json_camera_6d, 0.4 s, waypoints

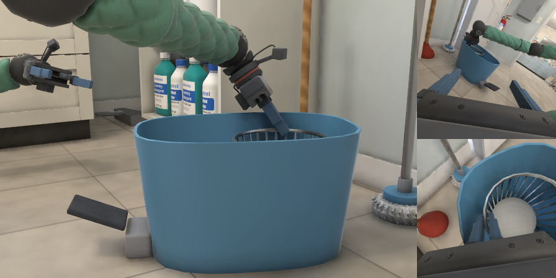R 156 -22 987, 57 82 2, -18 15 -97, 11. L -349 -149 1175, 76 21 -62, -61 -11 -78, 110. Camera 418, -1 -97 -23
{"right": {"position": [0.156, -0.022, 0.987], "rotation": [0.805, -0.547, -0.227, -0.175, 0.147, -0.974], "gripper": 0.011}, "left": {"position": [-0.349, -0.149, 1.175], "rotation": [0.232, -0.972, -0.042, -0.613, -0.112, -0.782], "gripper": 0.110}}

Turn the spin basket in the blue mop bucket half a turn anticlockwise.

{"right": {"position": [0.151, -0.022, 0.988], "rotation": [0.811, -0.556, -0.185, -0.114, 0.159, -0.981], "gripper": 0.007}, "left": {"position": [-0.349, -0.149, 1.175], "rotation": [0.231, -0.972, -0.043, -0.613, -0.111, -0.782], "gripper": 0.110}}
